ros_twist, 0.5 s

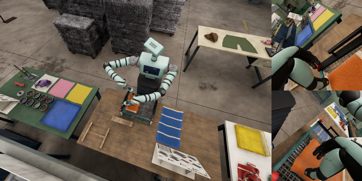R 379 -156 1032, 0 0 -100, 3 100 0, 34, tips 13 17 104, 18 63 105, 3 63 105. L 545 -147 1032, 0 0 -100, -21 98 0, 34, tips 13 -16 104, 17 -63 105, 3 -63 105. Base. Camera 991 64 2125, -51 -14 -85, -30 95 2

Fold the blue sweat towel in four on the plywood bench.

right_twist: {linear: {x: 0.061, y: -0.028, z: 0.022}, angular: {x: 0.00, y: 0.00, z: -0.37}}
right_gripper: {position: 0.036}
right_thumb: {thumb_x: 0.000, thumb_y: 0.000, thumb_z: 0.000}
right_index: {index_x: 0.000, index_y: 0.000, index_z: 0.000}
right_middle: {middle_x: 0.000, middle_y: 0.000, middle_z: 0.000}
left_twist: {linear: {x: 0.002, y: 0.066, z: 0.018}, angular: {x: 0.01, y: 0.00, z: 0.52}}
left_gripper: {position: 0.036}
left_thumb: {thumb_x: 0.000, thumb_y: 0.000, thumb_z: 0.000}
left_index: {index_x: 0.000, index_y: 0.000, index_z: 0.000}
left_middle: {middle_x: 0.000, middle_y: 0.000, middle_z: 0.000}
cmd_vel: {linear: {x: 0.000, y: 0.000}, angular: {z: 0.000}}
